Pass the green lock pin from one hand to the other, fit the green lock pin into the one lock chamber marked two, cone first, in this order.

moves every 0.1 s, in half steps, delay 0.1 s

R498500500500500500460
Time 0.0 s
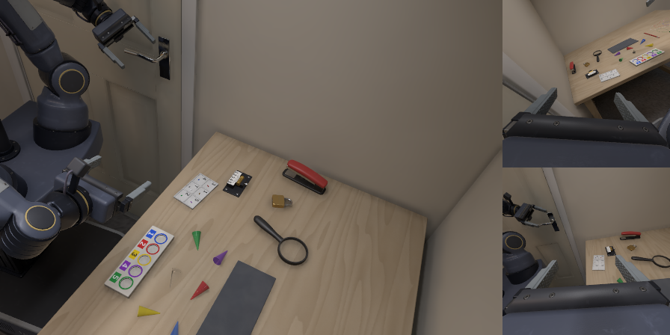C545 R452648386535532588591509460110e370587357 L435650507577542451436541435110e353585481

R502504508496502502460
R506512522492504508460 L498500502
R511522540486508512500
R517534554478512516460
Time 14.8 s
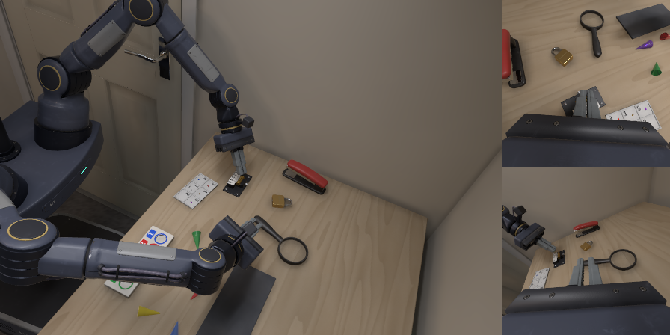C545 R528688390548538579577525441009e422653341 L519707449533580450418497442002e446604489

L500508504504498498500
R500500500
hold
hold
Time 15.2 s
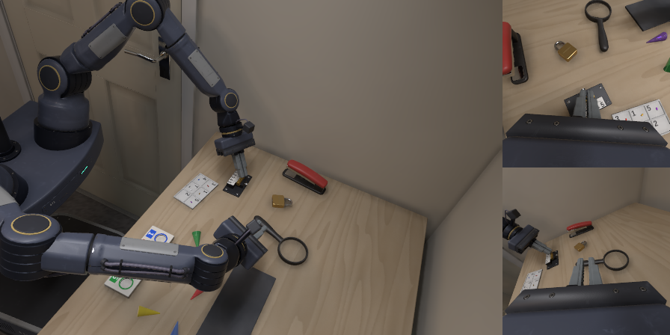C545 R530688389551541576575522437009e422652342 L520710450534582454419500441002e447605487

hold
L498500500
L498506500
L498510500
L498510500
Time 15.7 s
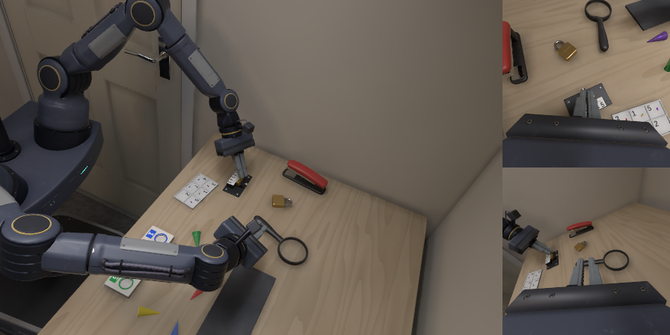C545 R530688389551541576575522437009e422652342 L520711450534582454419500441002e447605487

L496508500
L496506500
L498504502
L498502502
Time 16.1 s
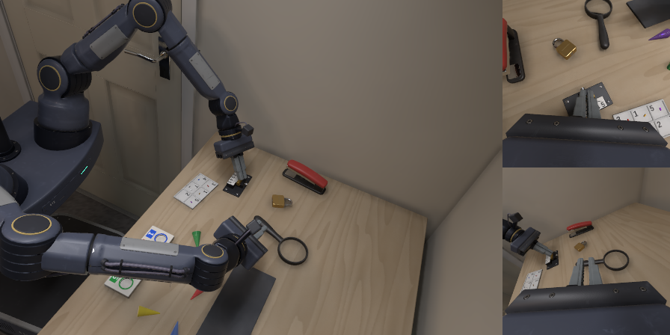C545 R530689389551541576575522437009e422652342 L520713450534582454419500441002e448606488

hold
L498500500
L498500500
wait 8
L498502500
hold
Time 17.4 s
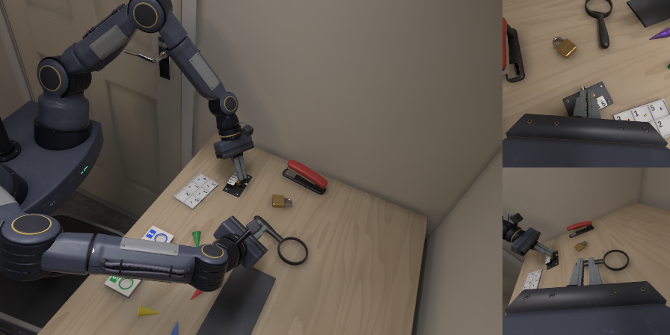C545 R530689389551541576575522437009e422652342 L520713450534582454419500441002e448607488

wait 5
L498498500
hold
hold
hold
L498498500500500500510
L498498500500500500506
hold
hold
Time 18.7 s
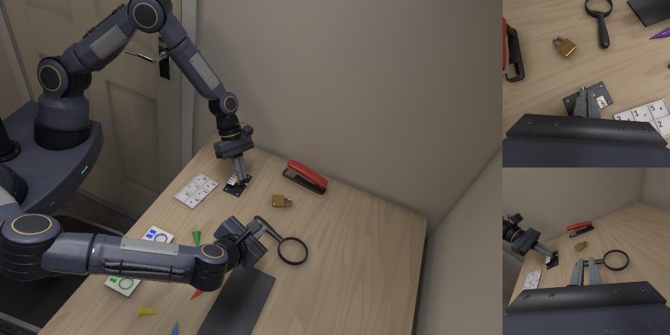C545 R530688389551541576575522437009e422652342 L520713450534582454419500441002e448607488

hold
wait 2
L498496500
L498490502498500500534
L496480506
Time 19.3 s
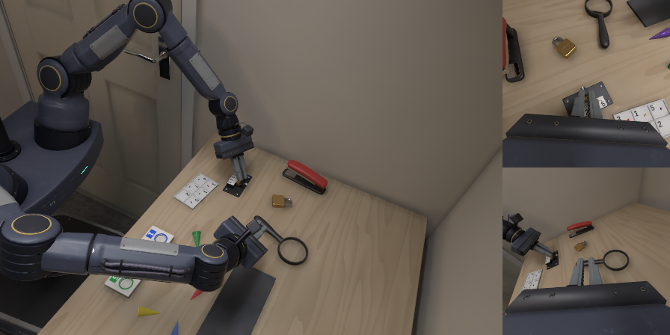C545 R530688389551541576575522437009e422652342 L520713450534582454419500441006e448606488

L490468512
L484456520
L478452528
L478454528
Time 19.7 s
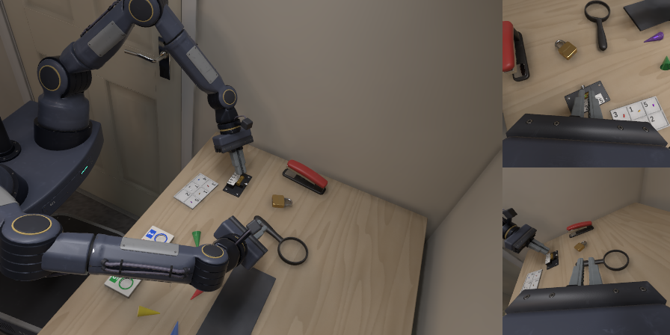C545 R530688389551541576575522438009e422652342 L518706453534581453420500441006e443601490

L480460526
L484472518
L490484512
L496492506
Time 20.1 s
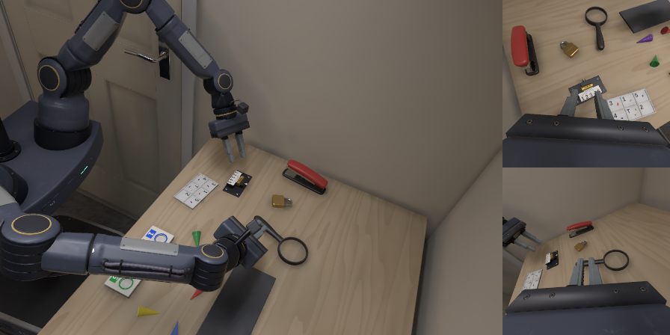C545 R530688389551541576575522437009e422652342 L515700458534581453419500441039e438597492

L498496502
L498498500
hold
hold
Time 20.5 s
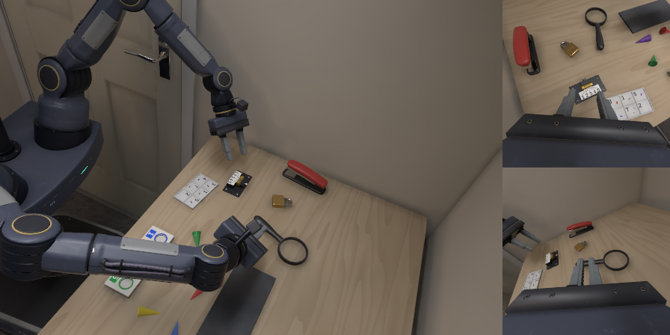C545 R530689389551541576575522437009e422652342 L514699458534581453419500441040e438597493

hold
hold
hold
hold
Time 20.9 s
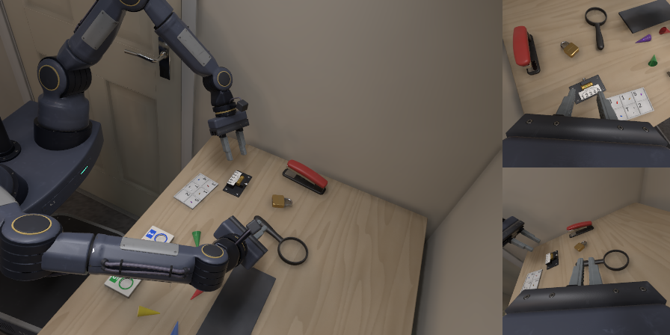C545 R530689389551541576575522437009e422652342 L514699458534582453419500441040e438597493

hold
hold
hold
hold
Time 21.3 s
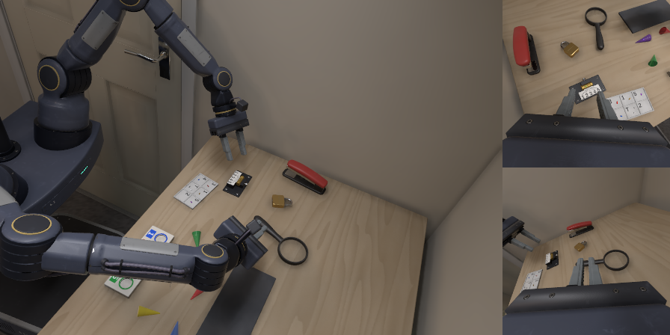C545 R530689389551541576575522437009e422652342 L514699458534582453419500441040e438597493

done
